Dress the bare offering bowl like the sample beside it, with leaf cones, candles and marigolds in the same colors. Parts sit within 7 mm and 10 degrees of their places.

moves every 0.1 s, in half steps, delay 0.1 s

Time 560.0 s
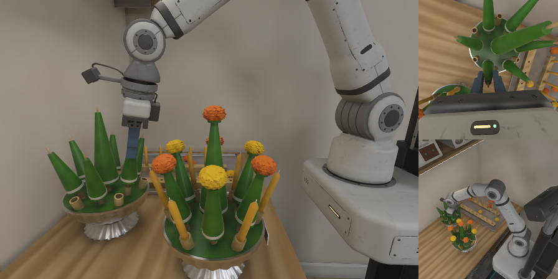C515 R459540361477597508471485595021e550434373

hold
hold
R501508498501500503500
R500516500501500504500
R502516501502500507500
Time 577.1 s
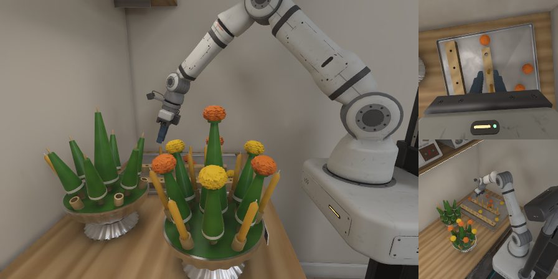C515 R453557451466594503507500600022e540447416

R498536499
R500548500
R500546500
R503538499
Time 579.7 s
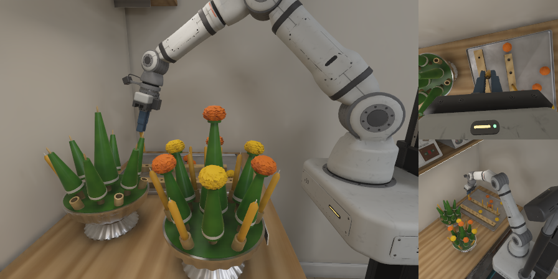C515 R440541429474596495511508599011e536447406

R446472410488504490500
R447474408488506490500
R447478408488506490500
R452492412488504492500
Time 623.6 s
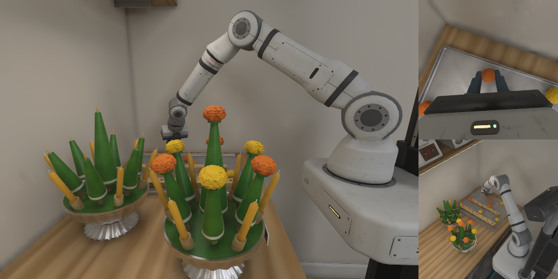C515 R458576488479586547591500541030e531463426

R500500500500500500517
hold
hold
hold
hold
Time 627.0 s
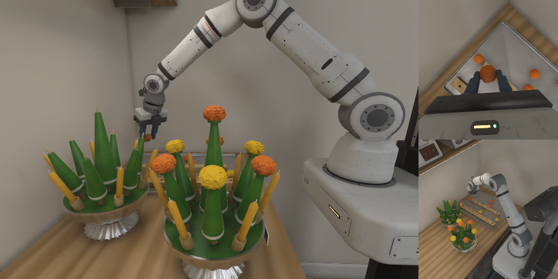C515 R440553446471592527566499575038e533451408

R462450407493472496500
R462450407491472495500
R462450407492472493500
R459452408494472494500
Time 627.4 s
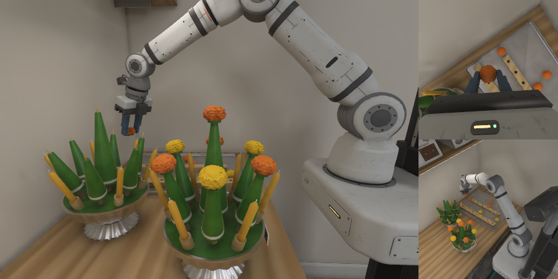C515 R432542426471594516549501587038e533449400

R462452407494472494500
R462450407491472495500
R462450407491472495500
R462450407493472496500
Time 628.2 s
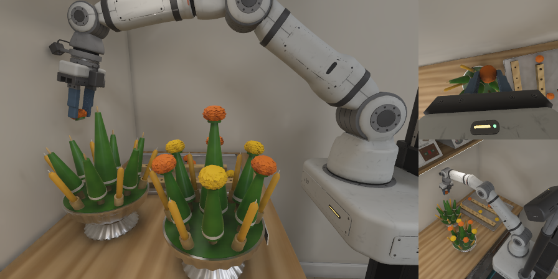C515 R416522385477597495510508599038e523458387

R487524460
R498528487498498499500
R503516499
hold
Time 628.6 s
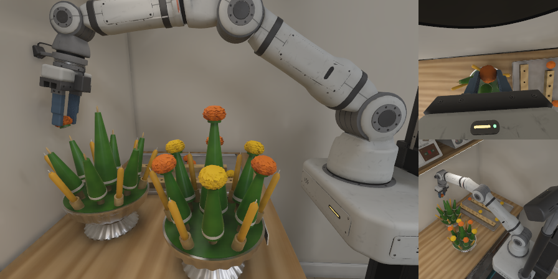C515 R413526377479597491502510600038e518465384

hold
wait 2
R502508501499500502500
R506516502497500501500
R506516502
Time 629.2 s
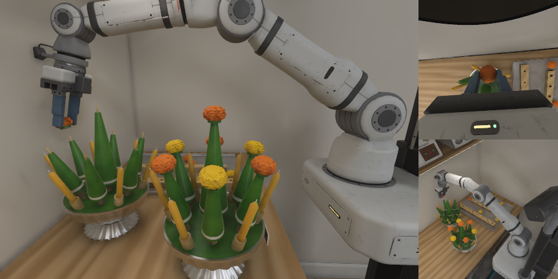C515 R413527378479597491502510599038e519464384

R504514499
R505514497499500502500
R507516498
R506514500
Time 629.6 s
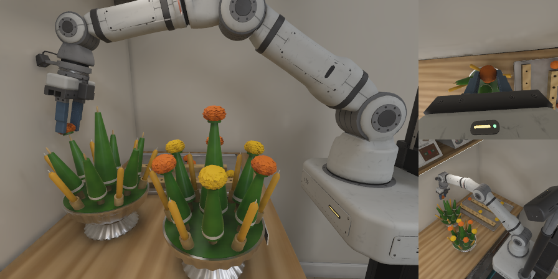C515 R414531377478597490503511599038e520463384

R504514499
R503510499
R503506499
R503502499
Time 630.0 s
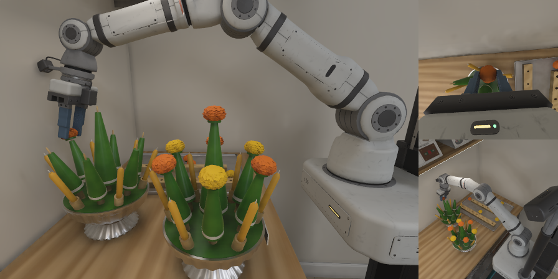C515 R415534377478597490503511599038e520462384

hold
hold
hold
R500500500500500500516
hold
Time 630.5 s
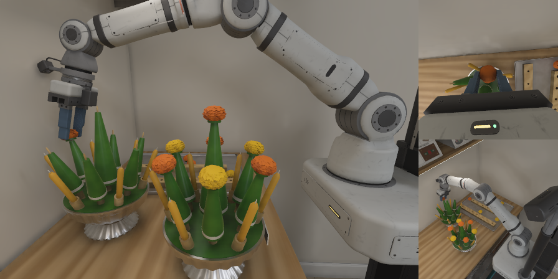C515 R415534377478597490502511599038e520462384

hold
hold
hold
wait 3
R508482509500498500500
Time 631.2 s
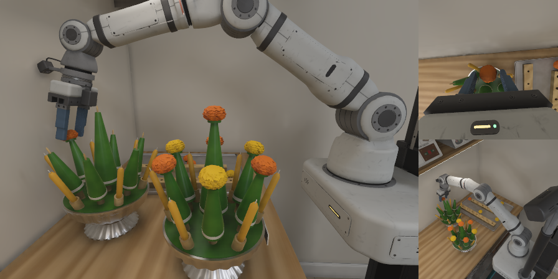C515 R415534377478597490502511599054e520462384

R517466520499494502500
R540468540501484504500
R560482556502474507500
R571494568501470509500
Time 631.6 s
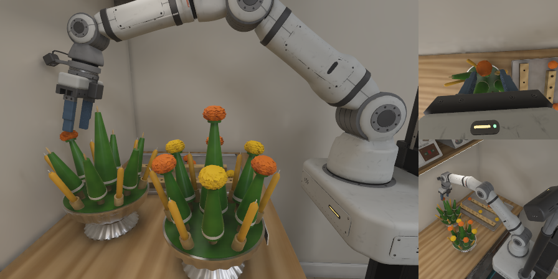C515 R420529382477597489496511599054e525456386

R575500569500468508500
R576508567500468506500
R574514567502470507500
R574522567501470509500
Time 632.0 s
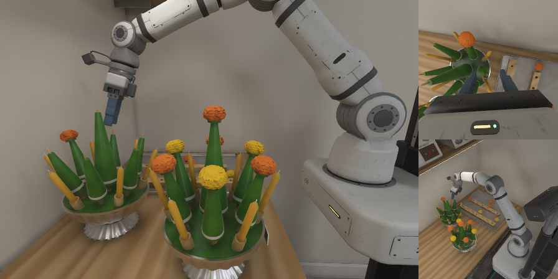C515 R435529396474595483473509596054e538443394

R572528566500470508500
R568538563500470506500
R567546560502472507500
R564552557502472507500
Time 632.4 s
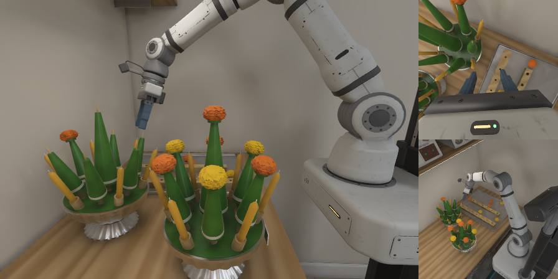C515 R450536411473593478452507587054e546438401

R563558555503474505500
R557566551501476504500
R552572548500478506500
R547578544500480506500
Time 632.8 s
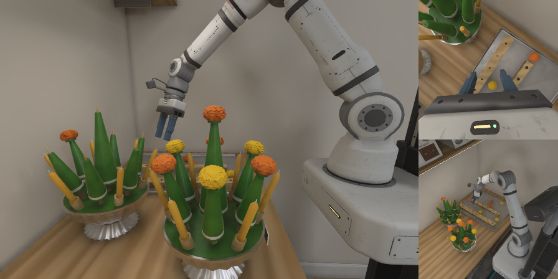C515 R464548422473592473436503577054e548438408

R545582539501482504500
R534584531501486503500
R526582523501488503500
R515568513
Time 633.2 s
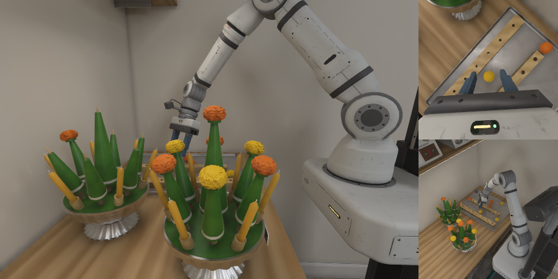C515 R473566431473591469426501567054e545444417

R505548506
R500524500
hold
hold
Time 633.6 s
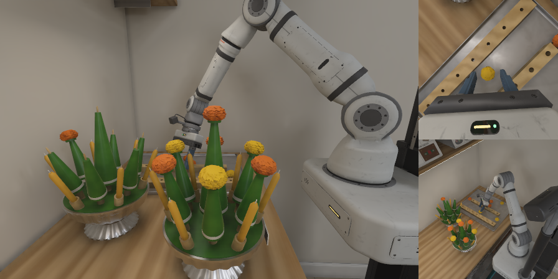C515 R475576433474591469424500565054e540450422

hold
hold
R503522499500500500493
R505544497
R504548499
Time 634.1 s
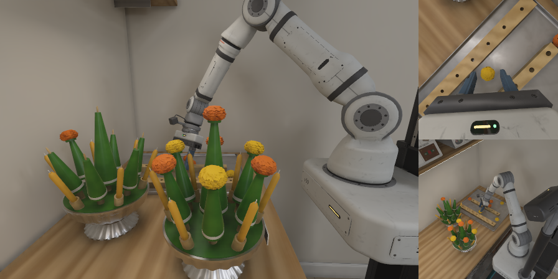C515 R475578433473591469424500565054e540451422

R502536501
R500518500
hold
hold
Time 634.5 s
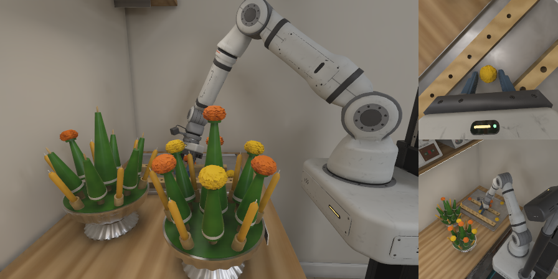C515 R475586432474591469424500565047e536456424

hold
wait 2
R500500500500500500488
hold
hold
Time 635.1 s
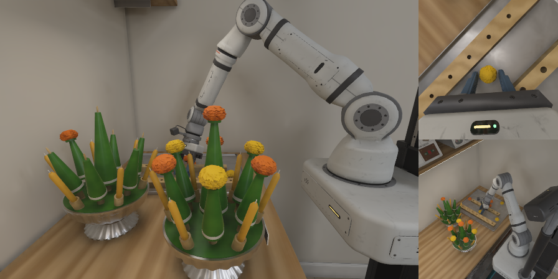C515 R475586432474591469424500565046e536455424

hold
hold
hold
R502486501
R500462500
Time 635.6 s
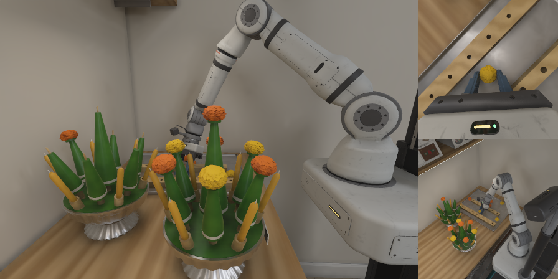C515 R475586432474591469424500565038e536456424

R501434498
R499412497
R495398496
R489394495503502499500
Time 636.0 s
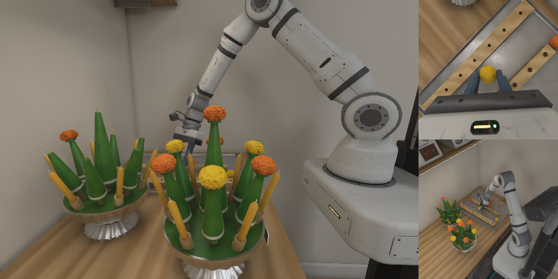C515 R475571432473591469424500565038e542448420

R483396493503504499500
R478396491501504498500
R468400488501506498500
R459404483503508499500
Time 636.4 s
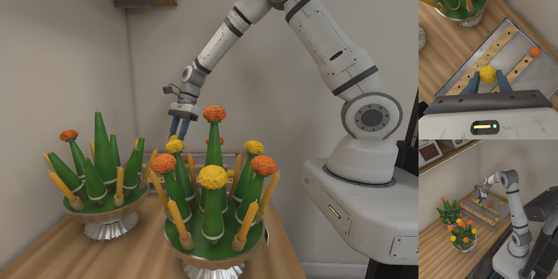C515 R471548431473592471426500567038e551438413

R448414478505510497500
R435424474505514497500
R423440466505516497500
R415458457508518496500
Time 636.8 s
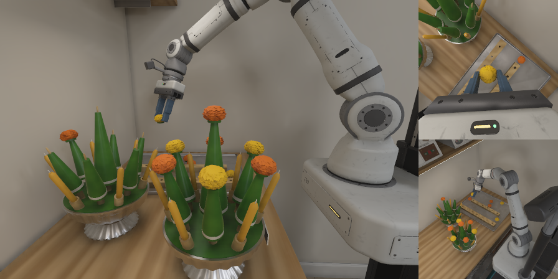C515 R458530425473593477433498574038e553435407

R416472447508520496500
R424480433508522496500
R436482422508524496500
R445484414509524497500
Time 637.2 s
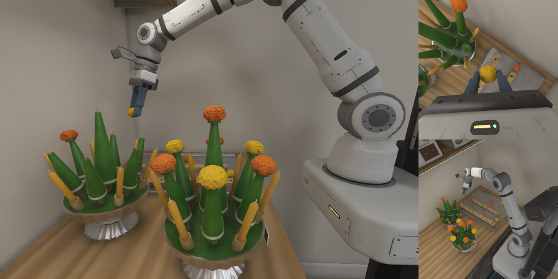C515 R442524412474596487444496583038e544439400

R450486411509522497500
R455488409508522496500
R460490406508522496500
R463490403509522497500
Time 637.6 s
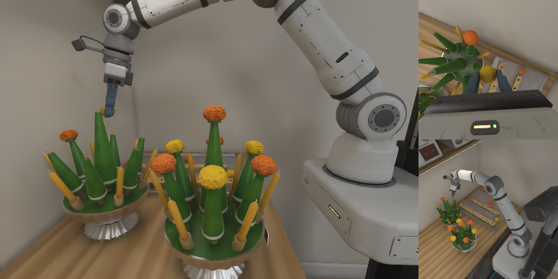C515 R431521393475597497459492591038e537443390

R466490401508522496500
R467490402508522494500
R469492403508522494500
R470492401508522496500
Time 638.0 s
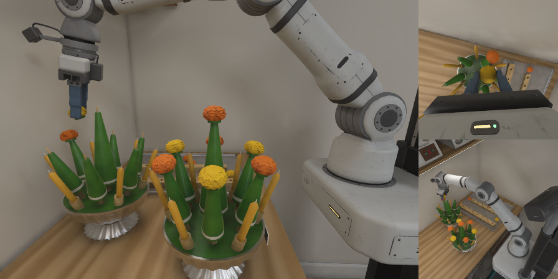C515 R424519372480598508474487596038e529451379

R473502406508522496500
R474518415508522496500
R482532438507516498500
R491540474
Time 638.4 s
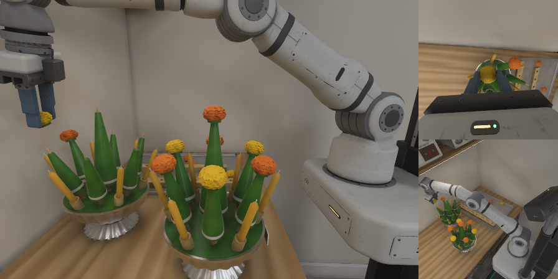C515 R418521352484597516490482598038e519467366

R500530500500502500500
R503514505
hold
hold
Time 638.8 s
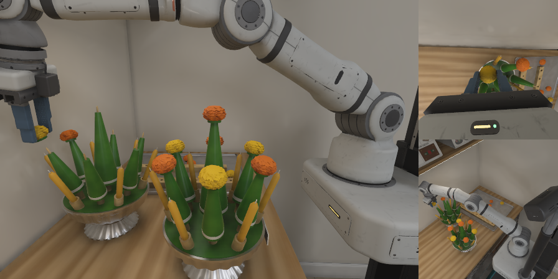C515 R418527351485597517491481598038e517471363

hold
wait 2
R502506501502498501500
R504514501503498503500
R504516501
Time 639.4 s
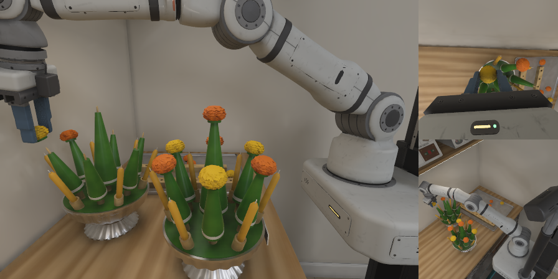C515 R418527351485597518491481598038e517471363

R505516504
R505516506
R505516504
R505514504
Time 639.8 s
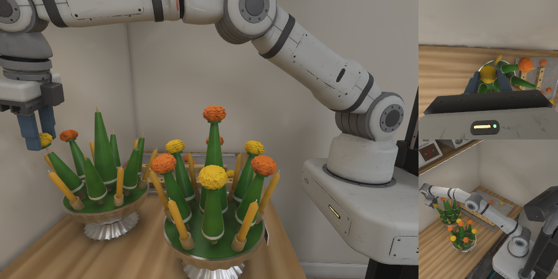C515 R419531352484597519491480597038e519468364

R503512503
R503510503
R501506503
R502502501
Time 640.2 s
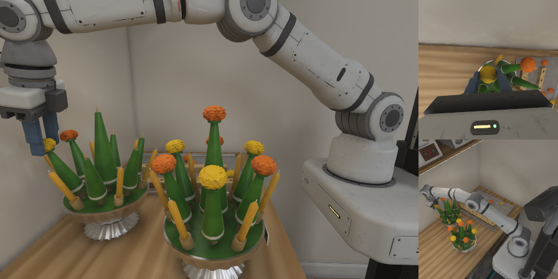C515 R420534352484597519491480597038e519467364

hold
R500500500
hold
R500500500500500500516
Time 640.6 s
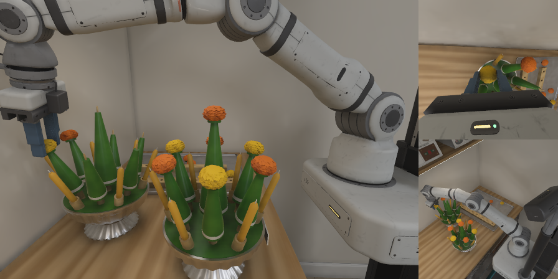C515 R420534352483597519491480597038e519467364

hold
hold
hold
hold
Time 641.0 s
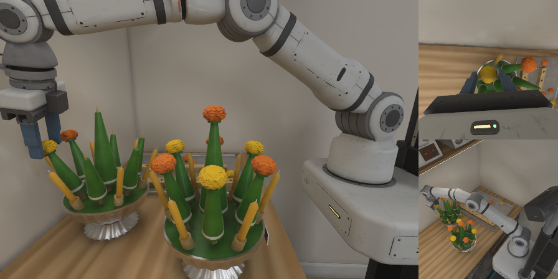C515 R420534352483597519491480597054e519467364

hold
R500476500
R501454504500504500500
R508448536497512501500
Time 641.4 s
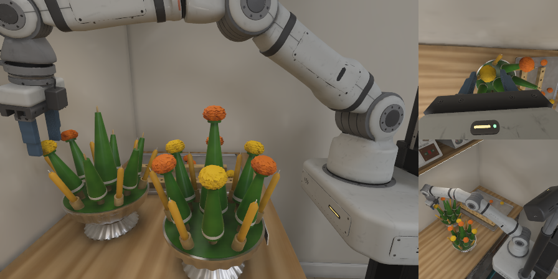C515 R419531352483597519491480598054e519467364

R513460573497520501500
R517476600497524503500
R520494605497526503500
R524502604497526501500
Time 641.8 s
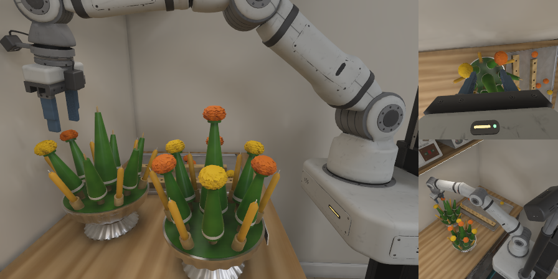C515 R422524368485597519506482598054e522460371

R529504603497526501500
R534506600497526503500
R536506599497526503500
R541506598499526504500
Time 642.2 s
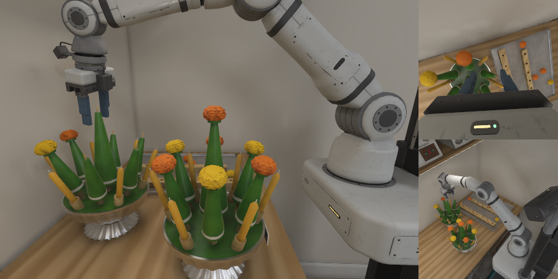C515 R429525391487597519526485595054e527453381

R543508597499526502500
R548508594497526501500
R551510593497528503500
R555512592497528503500
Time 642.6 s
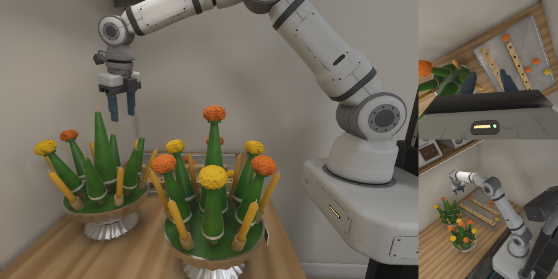C515 R438527412489597520544487589054e534447390

R558512591497526503500
R560512590497526501500
R563514587497526501500
R564514583499526504500
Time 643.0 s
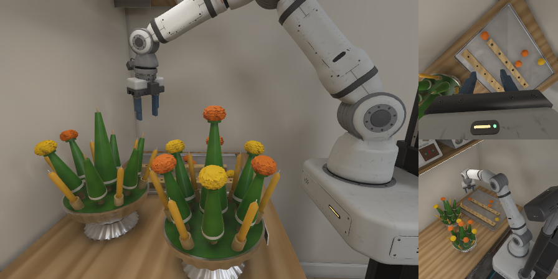C515 R449530429490598520559490580054e541442398

R567514581499526504500
R569514580497526501500
R570516578497526501500
R570518578497526503500
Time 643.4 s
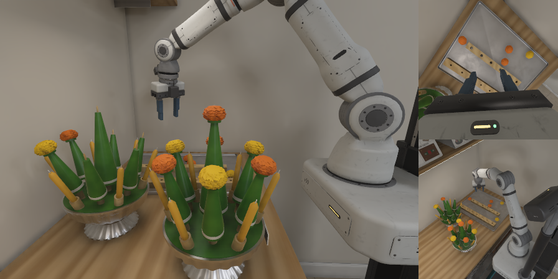C515 R465533449492598519576493565054e548438405

R573520577497526503500
R573524575497526501500
R571530574497526501500
R567536573497526501500
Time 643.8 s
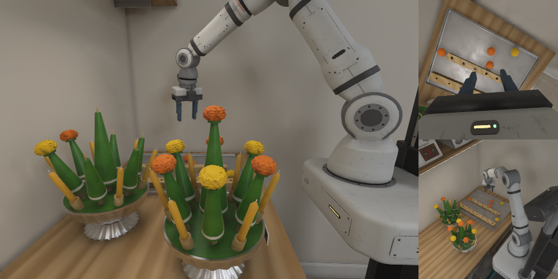C515 R480538466494598518587496549054e554436412

R566544571499524502500
R563552566499522502500
R558562562497520501500
R551574553497518501500
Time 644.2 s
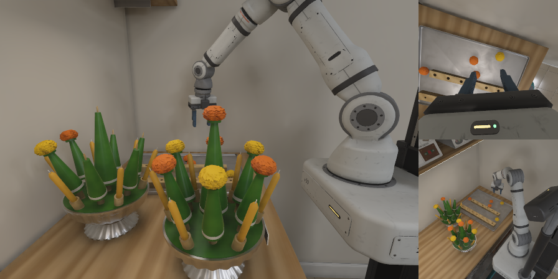C515 R494548481495598518594499533054e557438420

R541584544499516502500
R529590530499510502500
R519590520500506500500
R510574509
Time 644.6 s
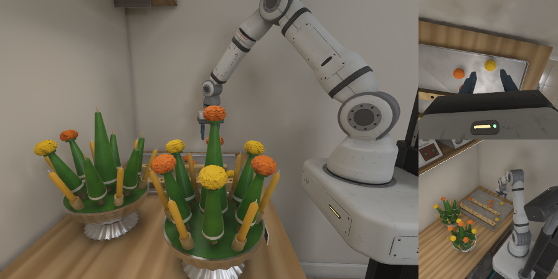C515 R502564489496599517597500524054e555445431

R503550503
R500524500
hold
hold
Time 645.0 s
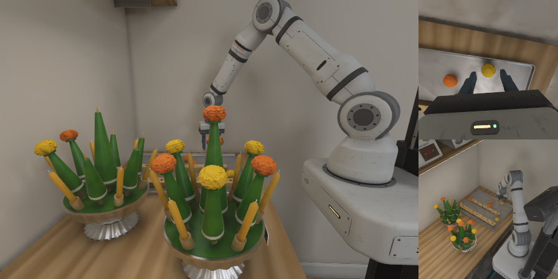C515 R503577490496598517597500523054e551450436

hold
hold
R501522498500500500493
R501546498
R500550500
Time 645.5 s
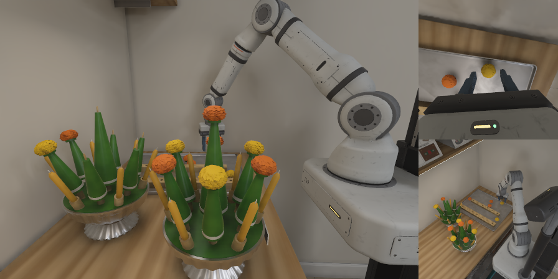C515 R503579490496598517597500523054e550451436

R500536500
R501518498
hold
hold
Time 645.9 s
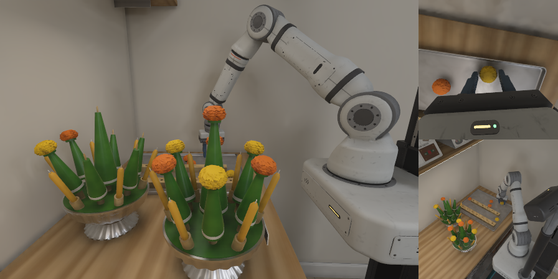C515 R503586490496598517597500523047e547456439

hold
hold
hold
R500500500500500500488
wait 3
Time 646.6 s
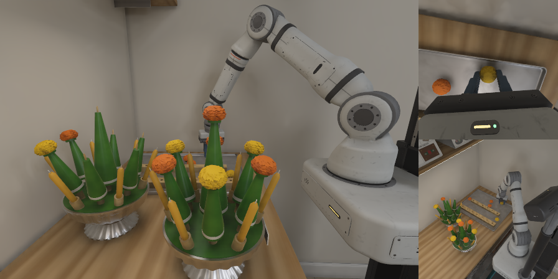C515 R503586490496598517597500523037e547456439

R500486500
R499462497
R488440484497494501500
R470428461495482503500
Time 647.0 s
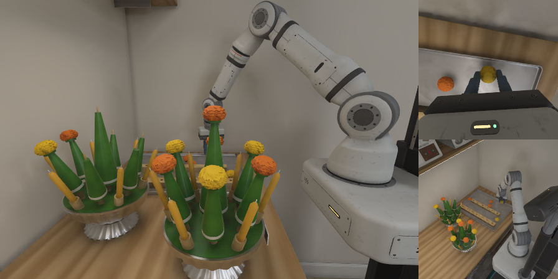C515 R502581489496598517597500524037e548454437

R454428444494474505500
R444436430492468504500
R441444425492466504500
R438448424492464504500
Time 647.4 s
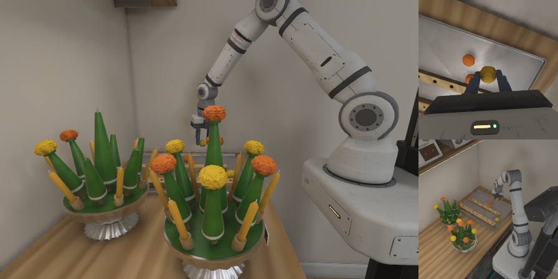C515 R492566476490599511590504543037e551445428

R438450422490464505500
R438450422490464505500
R438450422490464505500
R439450420492464504500
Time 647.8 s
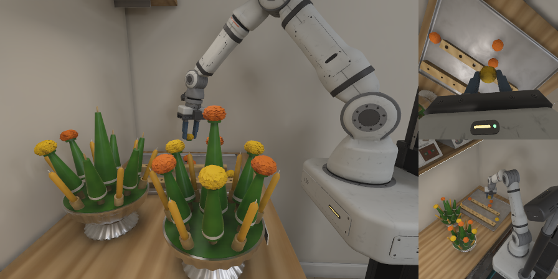C515 R479555460485599502575510565037e550441419

R439452420492464504500
R438450422490464505500
R438450422490464505500
R440450423490464505500
